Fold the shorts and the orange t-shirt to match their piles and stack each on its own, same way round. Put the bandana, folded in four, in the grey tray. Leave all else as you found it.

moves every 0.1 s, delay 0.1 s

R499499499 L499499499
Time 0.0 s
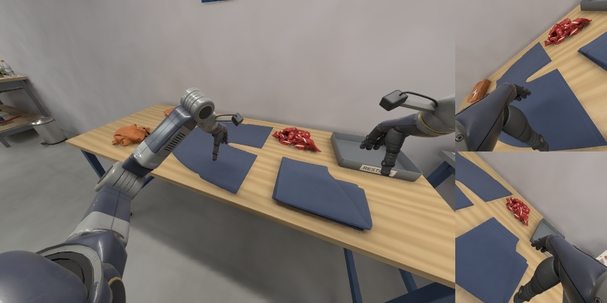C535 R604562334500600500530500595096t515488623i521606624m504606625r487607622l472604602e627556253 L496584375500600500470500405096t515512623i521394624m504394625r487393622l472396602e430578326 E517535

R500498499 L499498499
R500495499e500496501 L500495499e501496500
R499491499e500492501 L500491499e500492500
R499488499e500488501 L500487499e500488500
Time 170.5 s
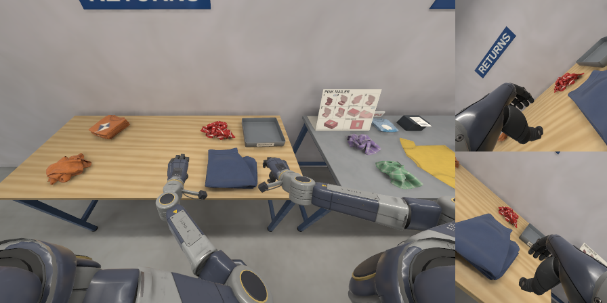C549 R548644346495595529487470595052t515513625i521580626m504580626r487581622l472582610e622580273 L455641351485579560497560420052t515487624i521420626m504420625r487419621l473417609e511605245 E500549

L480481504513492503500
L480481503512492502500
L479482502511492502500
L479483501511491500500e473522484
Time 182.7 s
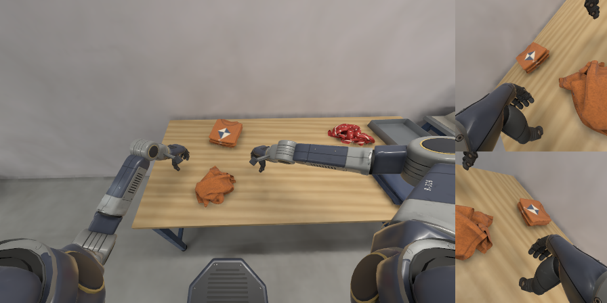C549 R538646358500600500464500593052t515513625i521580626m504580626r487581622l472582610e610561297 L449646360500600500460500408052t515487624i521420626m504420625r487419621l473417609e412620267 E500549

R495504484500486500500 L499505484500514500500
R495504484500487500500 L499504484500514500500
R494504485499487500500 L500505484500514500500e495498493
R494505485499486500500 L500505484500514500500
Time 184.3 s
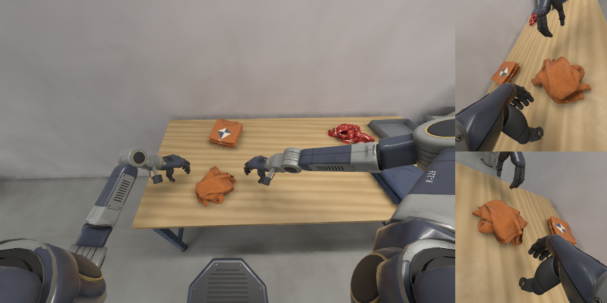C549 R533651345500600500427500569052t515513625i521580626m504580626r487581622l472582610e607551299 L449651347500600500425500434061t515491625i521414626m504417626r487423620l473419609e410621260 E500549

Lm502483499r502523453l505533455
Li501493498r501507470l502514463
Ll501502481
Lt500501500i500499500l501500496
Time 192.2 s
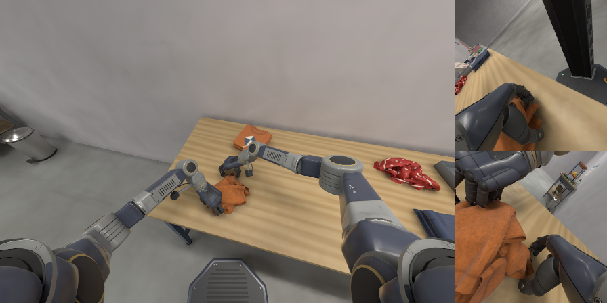C549 R507673362500600500401500516062t515509624i524586625m506586625r490540566l478539559e581590309 L485674318500600500418500557062t515492625i523415625m506415625r490460566l479461560e418619277 E500549

hold
L500500499
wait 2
Rt500505500i500495500m500495500 Lt500495500i500506500m500505500
hold
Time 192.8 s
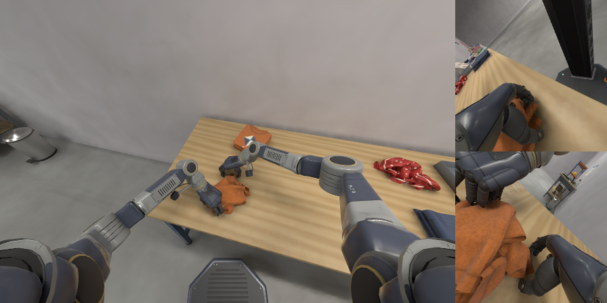C549 R507674362500600500401500516062t515509624i524585625m506586625r490540566l478539559e581590309 L485674318500600500418500557062t515492625i523415625m506415625r490460566l479461560e418619277 E500549

Ri500495500m500495500 Lt500495500i500505500m500505500
Rt500504500i500495500m500495500 Lt500496500i500505500m500505500
Rt500504500i500495500m500495500 L500500499t500496500m500505500
Rt500504500i500495500m500495500 Lt500496500i500504500m500505500
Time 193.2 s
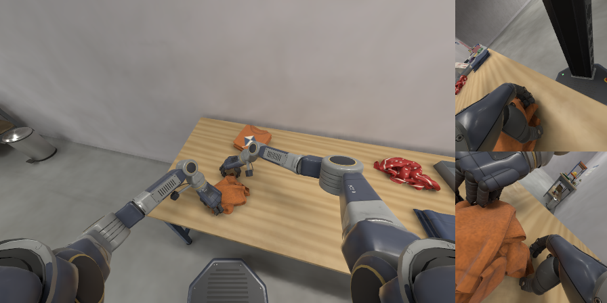C549 R507674362500600500401500516049t515515624i524578625m506578625r490540566l478539559e581590309 L485674318500600500418500557048t515485625i523423625m506422625r490460566l479461560e418619277 E500549

Rt500504500i500495500m500495500 Lt500496500i500504500m500505500
Rt500504500i500495500m500495500 L500500499t500496500i500504500m500505500
R500500498t500504500i500495500m500495500 L500501499t500496500i500504500m500505500
Rt500504500i500495500m500495500 Lt500495500i500504500m500505500
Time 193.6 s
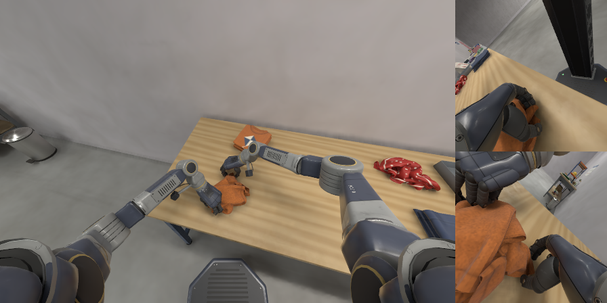C549 R507674362500600500401500516038t515519625i524572625m506572625r490540566l478539559e581590309 L485674318500600500418500557038t516481625i523428625m506428625r490460566l479461560e418619277 E500549

R500500499t500505500i500495500m500495500 Lt499495500i500504500m500505500
Rt500505500i500495500m500495500 Lt499495500i500504500m500505500
R500500499t500505500i500495500m500495500 Lt500495500i500504501m500505500
Rt500505500i500495500m500495500 L500500499t500495500i500504501m500505500
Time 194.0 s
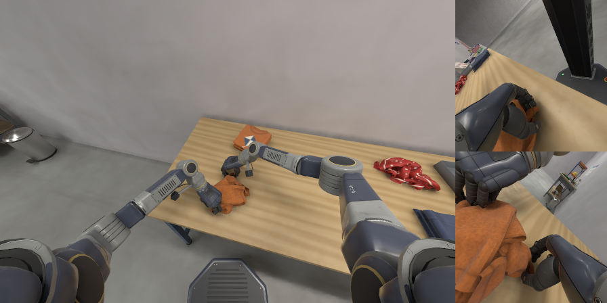C549 R507674362500600500401500516026t515525625i524565625m506566625r490540566l478539559e581590309 L485675318500600500418500557026t515475625i523433625m506434625r490460566l479461560e418619277 E500549

R500500499t500505500i500495500m500495500 Lt500494500i500505500m500505500
R500501499t499505500i500495500m500495500 L500501499t500495500i500507500m500505500
Rt499505500i500495500m500495500 Lt500494500i500507500m500506500
Rt500505500i500495500m500495500 Lt500494500i500506500m500505500
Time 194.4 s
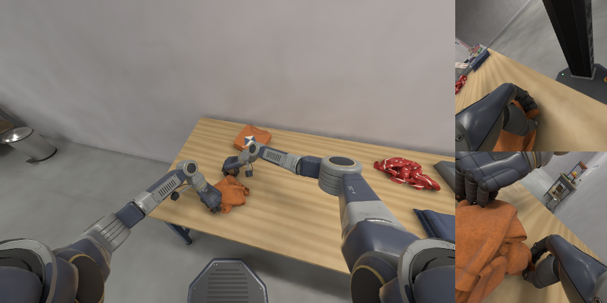C549 R507674362500600500401500516014t515530625i524559626m506559625r490540566l478539559e581590309 L485675318500600500418500557014t515469625i523439626m506441625r490460566l479461560e418619277 E500549

Rt500506500i500494500m500495500 Lt500494500i500507500m500505500
R500500499t500506500i500494500m500495500 Lt500494500i500507500m500505500
Rt500507500i500493500m500494500 Lt500493499i500508499m500505500
Rt500507499i500493498m500494499 Lt500492499i500507498m500506499
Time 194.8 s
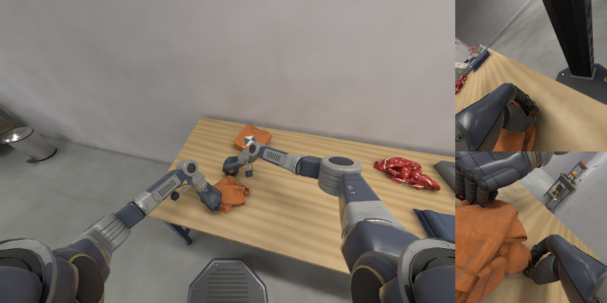C549 R507674362500600500401500516004t515535625i524554626m506554626r490540566l478539559e580591309 L485675318500600500418500557001t515463625i524447626m506447626r490460566l479461560e418619277 E500549

Rt500509499m500493499 Lt500491499m500504499
Rt501514496i498494498m500494497 Lt501487496i498506498m500505497r500500499
Rt503531487i496488495m499486492r500500498l501500498 Lt503471488i495513495m499513493r500500497l500500498
Rt505545477i493481491m498480487r500500497 L500500499t505458477i493520490m498520488l501500497
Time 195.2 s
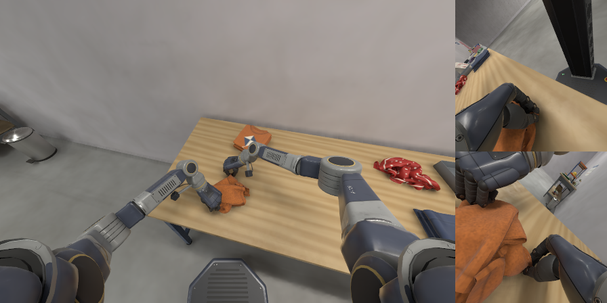C549 R507674362500600500401500516000t515536626i524549625m506551627r490541566l478539559e580591309 L485675318500600500418500557000t515462626i524450626m507447626r490460566l479461560e418619277 E500549

Rt506547473i491480489m499479486r500500497l501500497 L500500499t506455474i493522489m496521487r500500497
Ri491481490r500500497 Lr500500497l501499497
Rr500500497l500500498 L500501499r500500497
Rt506544474r500500497l500500498 Lm498521487r500500497l500500498
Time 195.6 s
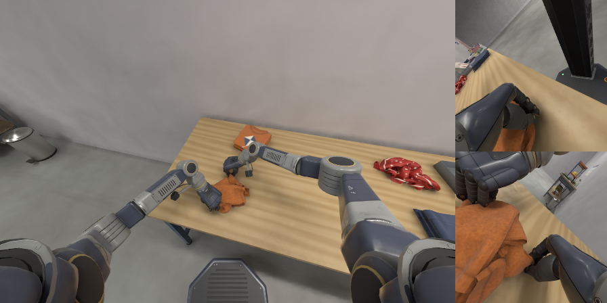C549 R507674362500600500401500516000t515539625i525549625m506549625r490540562l479539556e580591309 L485675318500600500418500557000t514461625i524452625m506448626r490460562l479460556e418619277 E500549

R500499498i492479489r500500497l500501498 Lr500500497l500500498
Rl500501498 L500500499l500500498
R500500499r500501497l500501498 Lr500499498l500499498
Rl500501498 Lr500499498l500499498
hold
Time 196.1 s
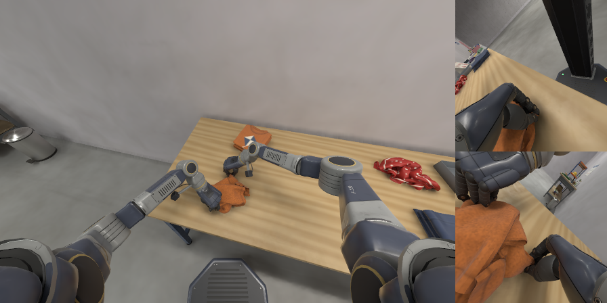C549 R507674362500600500401500516000t515539625i525549625m506549625r490541558l479541553e581590309 L485675318500600500418500557000t514461625i524453625m506448626r490460558l478459552e418619277 E500549

Rr499501499l500501499 Lr500499499l500499499
hold
R501501499r499502499 Lr499498499
hold
hold
R500500499
L500501500
hold
R501501499 L500500499
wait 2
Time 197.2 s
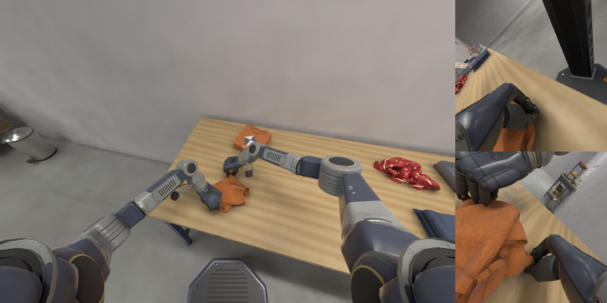C549 R507674362500600500401500516000t515539625i525549625m506549625r490543556l478542551e581591309 L485675318500600500418500557000t514461625i524453625m506448626r490457556l478458551e418619277 E500549

R500501499
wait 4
R501500499 L500501499
hold
hold
hold
R500494499 L500494499
R500487499 L500487499500499500500
R501478499500502500500 L500478500500497500500
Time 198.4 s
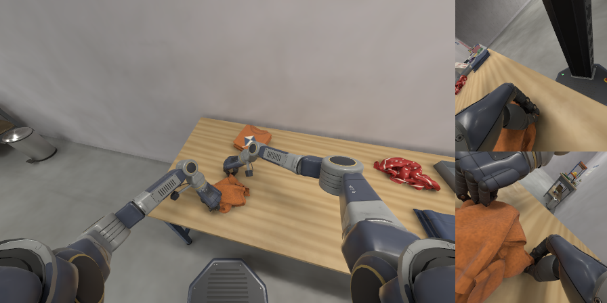C549 R507673362500600500401500516000t515539625i525549625m506549625r490543556l478542551e581590308 L485673318500600500418500557000t514461625i524453625m506448626r490457556l478458551e418619277 E500549

R502472499500504500500 L500472499500494500500
R504469498500506500500e513478503 L499470498500492500500
R506469497500507500500e515474502 L497470497500491500500
R508470497500507500500e515475500 L496470497500490500500
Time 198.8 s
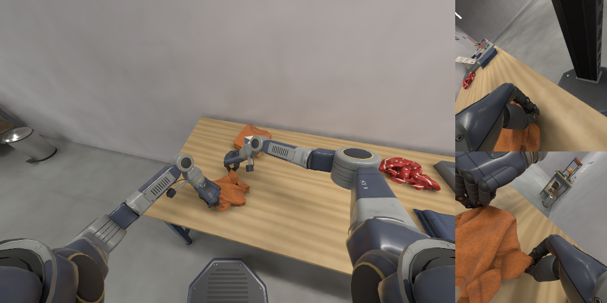C549 R509661361500600500403500523000t515539625i525549625m506549625r490543556l478542551e586583309 L484662318500600500413500549000t514461625i524453625m506448626r490457556l478458551e416618276 E500549

R510471497500506500500e515477498 L495470497500490500500
R513471496500506500500e516477496 L494470496500490501500
R514473495500507500500e517477494 L493472496499490501500
R513478496500506500500e514482494 L494477496500492500500
